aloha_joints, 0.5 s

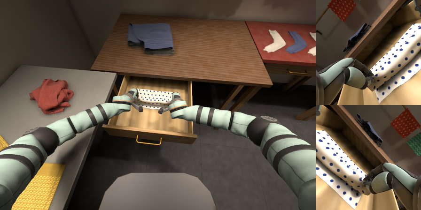R joints 53 29 -72 83 20 -79 115, 566 -92 691, 24 -3 -97, 96 -12 24, 0, tips 14 40 102, 18 48 105, 5 46 105. L joints 46 33 -58 81 15 -54 83, 592 125 691, 24 -3 -97, -96 12 -24, 0, tips 15 -38 103, 19 -47 105, 7 -43 104. Torso joints 212. Base. Head 0 49. Camera 154 0 1319, 53 0 -85, 0 -100 0
[0.797, 0.581, -1.013, 1.409, 0.265, -0.943, 1.450, 0.00, 0.015, -0.038, 0.103, 0.019, -0.047, 0.105, 0.007, -0.043, 0.104, 0.933, 0.513, -1.262, 1.448, 0.356, -1.371, 2.012, 0.00, 0.014, 0.040, 0.102, 0.018, 0.048, 0.105, 0.005, 0.046, 0.105, 0.212, 0.000, 0.000, 0.000, -0.001, 0.848]

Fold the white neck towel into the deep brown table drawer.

[0.727, 0.573, -1.034, 1.411, 0.155, -0.913, 1.510, 0.00, 0.018, -0.066, 0.085, 0.016, -0.024, 0.093, 0.004, -0.034, 0.099, 0.879, 0.487, -1.306, 1.432, 0.278, -1.369, 2.078, 0.00, 0.018, 0.066, 0.085, 0.016, 0.024, 0.093, 0.004, 0.036, 0.099, 0.212, 0.000, 0.000, 0.000, -0.001, 0.847]
